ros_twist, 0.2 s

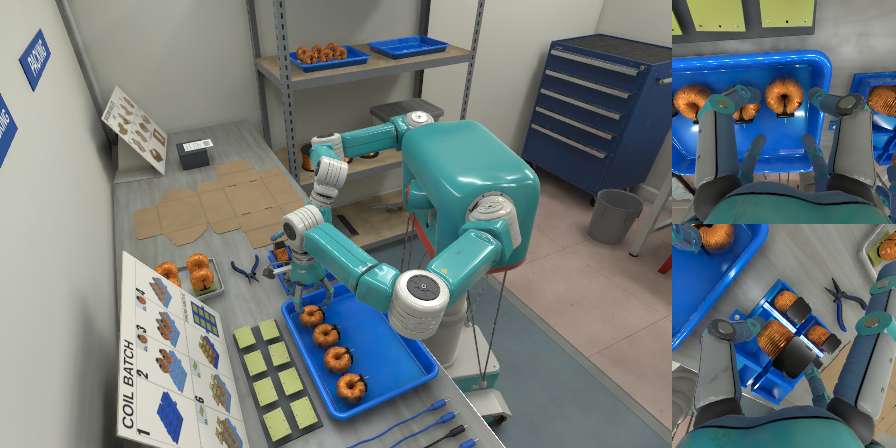R 471 87 919, 36 10 -93, 27 -96 0, 55, tips 0 -35 123, 98 0 107, 0 34 123, -96 0 108. L 481 252 888, 0 0 -100, 85 -53 0, 69, tips 0 41 124, 41 0 123, 0 -41 123, -41 0 123. Base. Camera 510 957 1604, -11 -81 -58, -99 15 -2

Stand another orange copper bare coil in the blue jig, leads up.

right_twist: {linear: {x: -0.005, y: 0.003, z: -0.087}, angular: {x: -0.04, y: 0.04, z: 0.00}}
right_gripper: {position: 0.040}
right_thumb: {thumb_x: 0.000, thumb_y: 0.000, thumb_z: 0.000}
right_index: {index_x: 0.000, index_y: 0.000, index_z: 0.000}
right_middle: {middle_x: 0.000, middle_y: 0.000, middle_z: 0.000}
right_ring: {ring_x: 0.000, ring_y: 0.000, ring_z: 0.000}
left_twist: {linear: {x: -0.006, y: 0.001, z: -0.079}, angular: {x: 0.00, y: 0.00, z: 0.00}}
left_gripper: {position: 0.069}
left_thumb: {thumb_x: 0.000, thumb_y: 0.000, thumb_z: 0.000}
left_index: {index_x: 0.000, index_y: 0.000, index_z: 0.000}
left_middle: {middle_x: 0.000, middle_y: 0.000, middle_z: 0.000}
left_ring: {ring_x: 0.000, ring_y: 0.000, ring_z: 0.000}
cmd_vel: {linear: {x: 0.000, y: 0.000}, angular: {z: 0.00}}
